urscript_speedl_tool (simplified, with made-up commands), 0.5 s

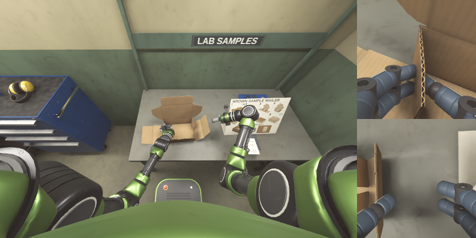R 280 722 434, -14 92 36, 99 10 13, 48, tips 0 -33 146, 12 32 146, -12 32 146. L -107 843 452, -30 58 76, 92 -3 39, 0, tips 0 7 144, 12 -6 145, -12 -7 146. Base. Head 0 58. Camera 887, 0 85 53, 100 0 0

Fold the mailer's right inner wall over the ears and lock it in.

right: speedl(in_tool([-0.042, -0.044, 0.112, 0.11, -0.36, 0.06]), a=5)
right: rq_move(158)
right: set_thumb([0.000, 0.000, 0.000])
right: set_index([0.000, 0.000, 0.000])
right: set_middle([0.000, 0.000, 0.000])
left: speedl(in_tool([0.000, 0.000, 0.000, 0.00, 0.00, 0.00]), a=5)
left: rq_move(255)
left: set_thumb([0.000, 0.000, 0.000])
left: set_index([0.000, 0.000, 0.000])
left: set_middle([0.000, 0.000, 0.000])
set_base([0.000, 0.000, 0.000])
set_head([0.00, 0.00])
